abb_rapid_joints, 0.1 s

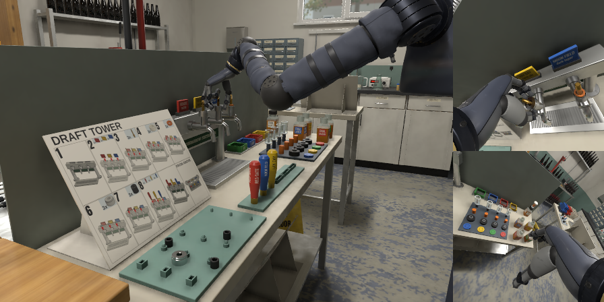R joints 110 94 -88 129 -99 78 -144, 419 -379 1227, 0 0 -100, 100 0 0, 96, tips 15 -12 123, 21 106 124, 4 106 125, -13 107 122, -28 104 102. L joints 51 28 -35 85 15 -97 60, 658 291 1072, 1 -1 -100, -78 -63 0, 30, tips 15 -23 124, 23 -68 125, 6 -69 125, -10 -40 66, -21 -39 59. Torso joints 822. Base. Camera -282 1060 1233, 73 -63 -26, -65 -76 0
T_ROB_R: MoveAbsJ [109.8,93.6,-87.9,128.6,-98.7,77.6,-144.1], vmax, fine, tool0;
T_ROB_R: g_MoveTo 96.0;
T_ROB_R: Set_thumb [15.0,-12.0,123.1];
T_ROB_R: Set_index [21.1,105.6,124.2];
T_ROB_R: Set_middle [4.0,106.3,125.3];
T_ROB_R: Set_ring [-12.5,106.7,121.6];
T_ROB_R: Set_little [-28.1,104.4,102.2];
T_ROB_L: MoveAbsJ [50.7,28.2,-34.5,85.2,14.7,-97.4,59.7], vmax, fine, tool0;
T_ROB_L: g_MoveTo 30.5;
T_ROB_L: Set_thumb [14.7,-23.1,124.3];
T_ROB_L: Set_index [23.5,-68.2,125.0];
T_ROB_L: Set_middle [5.9,-68.9,124.9];
T_ROB_L: Set_ring [-9.7,-40.4,66.1];
T_ROB_L: Set_little [-21.5,-39.2,59.5];
Set_torso [822.5];
Set_base [0.0,0.0,0.0];

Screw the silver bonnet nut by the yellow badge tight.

T_ROB_R: MoveAbsJ [109.8,93.6,-87.9,128.8,-98.7,77.7,-143.9], vmax, fine, tool0;
T_ROB_L: MoveAbsJ [53.4,22.7,-35.3,79.0,6.8,-106.3,71.5], vmax, fine, tool0;
T_ROB_L: g_MoveTo 28.1;
T_ROB_L: Set_thumb [14.9,-21.9,124.2];
T_ROB_L: Set_index [23.5,-64.1,125.0];
T_ROB_L: Set_middle [5.9,-64.9,124.9];
T_ROB_L: Set_ring [-9.7,-40.4,65.3];
T_ROB_L: Set_little [-21.6,-39.3,59.5];
